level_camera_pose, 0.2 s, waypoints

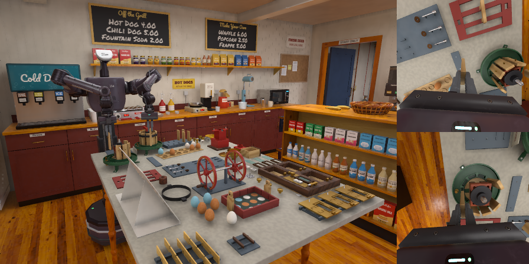R -623 377 1638, 0 100 0, 85 0 53, 10. L -335 352 1644, 0 100 0, -99 0 -13, 10. Base. Camera 621, 0 22 98, 100 1 0
R344594660500600500585500553010 L416588661500600500401500487010 B500500500

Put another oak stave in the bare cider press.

R344602659500600500587500550000 L416588661500600500401500487000
